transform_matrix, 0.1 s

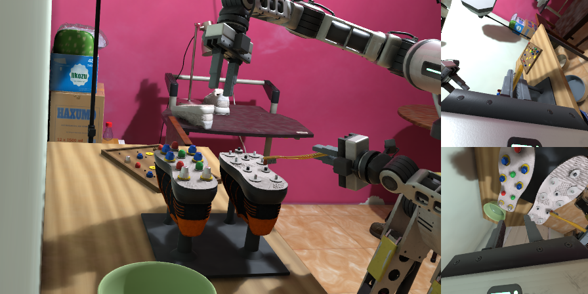R 605 -31 1136, 18 43 -88, -79 -47 -39, 40. L 363 -10 1006, 42 -90 -9, -21 0 -98, 8. Base. Camera 920 1096 1350, -27 -92 -28, -96 24 12
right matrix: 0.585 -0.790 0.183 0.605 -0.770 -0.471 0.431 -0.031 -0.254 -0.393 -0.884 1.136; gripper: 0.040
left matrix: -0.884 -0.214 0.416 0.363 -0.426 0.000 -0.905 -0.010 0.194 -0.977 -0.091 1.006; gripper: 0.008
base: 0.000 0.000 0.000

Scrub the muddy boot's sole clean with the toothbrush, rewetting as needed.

right matrix: 0.585 -0.790 0.184 0.604 -0.770 -0.470 0.431 -0.031 -0.254 -0.393 -0.884 1.136
left matrix: -0.883 -0.212 0.419 0.387 -0.429 -0.001 -0.903 -0.029 0.192 -0.977 -0.090 1.019; gripper: 0.000
